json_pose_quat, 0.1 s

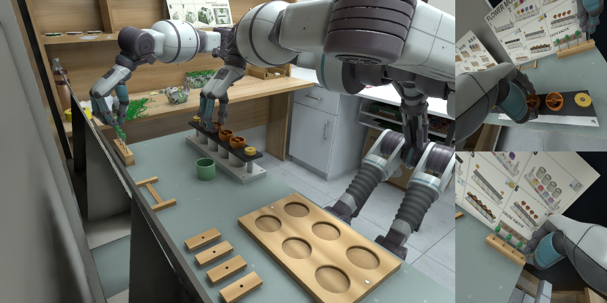R 784 -542 100, 0 0 -100, 100 1 0, 0, tips 21 44 153, 33 63 155, 8 66 154. L 554 -321 101, 1 -2 -100, -94 -33 -1, 34, tips 22 -31 153, 33 -85 154, 9 -85 154. Camera 1020 336 408, -55 -71 -45, -79 62 -2
{"right": {"position": [0.784, -0.542, 0.100], "rotation": [0.001, 0.705, 0.709, -0.002], "gripper": 0.000, "thumb": [0.021, 0.044, 0.153], "index": [0.033, 0.063, 0.155], "middle": [0.008, 0.066, 0.154]}, "left": {"position": [0.554, -0.321, 0.101], "rotation": [0.003, 0.817, -0.577, 0.012], "gripper": 0.034, "thumb": [0.022, -0.031, 0.153], "index": [0.033, -0.085, 0.154], "middle": [0.009, -0.085, 0.154]}}

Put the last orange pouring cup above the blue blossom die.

{"right": {"thumb": [0.021, 0.052, 0.151], "index": [0.033, 0.061, 0.153], "middle": [0.008, 0.061, 0.152]}, "left": {"position": [0.554, -0.321, 0.095], "gripper": 0.020, "thumb": [0.022, -0.038, 0.151], "index": [0.033, -0.081, 0.153], "middle": [0.009, -0.082, 0.153]}}
